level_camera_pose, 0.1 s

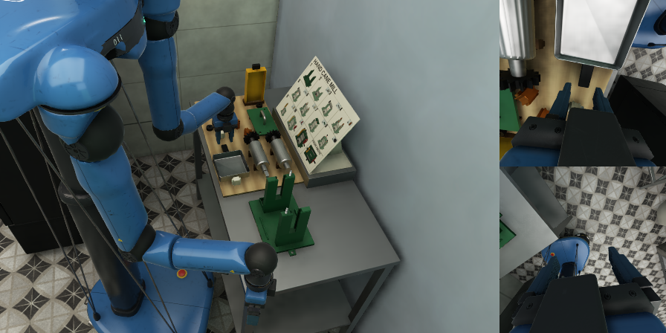R 73 1031 463, 0 100 0, -12 0 -99, 94. L -37 1176 1235, 0 100 0, -95 0 -30, 44. Base. Camera 1253, 4 73 68, 100 -6 0
R518758366500600500488500401094 L491794559500600500405500470044 B500500500

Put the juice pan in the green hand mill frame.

L491794558
